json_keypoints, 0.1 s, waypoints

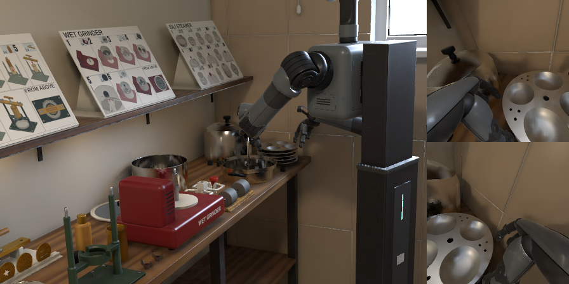R 513 -302 880, 19 28 -94, 76 -64 -4, 42, tips 16 4 124, 27 89 125, 6 35 76, -13 40 67. L 620 -126 878, -16 -29 -94, -93 37 4, 42, tips 17 -4 124, 27 -89 125, 6 -35 77, -13 -40 67. Base. Camera -1095 1672 1473, 72 -65 -22, -68 -74 -4
{"right": {"points": [490.9, -335.9, 992.5, 489.8, -282.3, 880.8, 536.8, -322.0, 878.3], "thumb": [16.3, 3.7, 123.7], "index": [27.4, 88.7, 125.2], "middle": [5.6, 34.8, 76.1], "ring": [-13.1, 40.4, 66.7]}, "left": {"points": [638.9, -91.1, 991.3, 591.6, -114.9, 879.3, 648.8, -137.9, 877.0], "thumb": [17.0, -3.7, 123.8], "index": [27.4, -89.0, 125.1], "middle": [5.6, -34.9, 76.6], "ring": [-13.1, -40.2, 67.2]}, "base": [0.0, 0.0, 0.000]}

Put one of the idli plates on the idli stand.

{"right": {"points": [494.4, -331.6, 985.2, 492.8, -277.3, 873.7, 540.9, -317.2, 871.1], "thumb": [16.4, 3.8, 123.8], "index": [27.3, 88.9, 125.1], "middle": [5.6, 35.5, 75.1], "ring": [-13.2, 40.4, 66.8]}, "left": {"points": [636.1, -95.2, 984.1, 588.5, -119.0, 872.1, 646.6, -142.3, 869.9], "thumb": [17.0, -3.8, 123.8], "index": [27.5, -88.4, 124.8], "middle": [5.6, -34.9, 76.7], "ring": [-13.1, -40.6, 66.7]}}
